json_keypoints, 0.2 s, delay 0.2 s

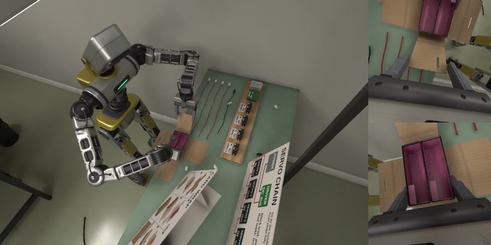R 436 -83 23, -8 62 -78, 99 14 1, 83. L 412 78 106, 3 -26 -96, -99 -14 1, 84. Base. Camera 788 -470 1015, -33 46 -83, 87 49 -7
{"right": {"points": [445.2, -158.2, 115.9, 385.4, -90.3, 21.9, 486.9, -76.3, 23.3]}, "left": {"points": [408.9, 110.1, 221.4, 361.1, 71.4, 106.1, 463.7, 85.6, 105.3]}, "base": [0.0, 0.0, 0.000]}

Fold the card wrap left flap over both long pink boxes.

{"right": {"points": [442.4, -151.3, 112.9, 387.0, -81.2, 18.9, 484.8, -71.2, 20.1]}, "left": {"points": [415.8, 115.9, 222.8, 368.9, 78.9, 107.0, 469.6, 90.0, 107.0]}, "base": [0.1, 0.0, 0.000]}
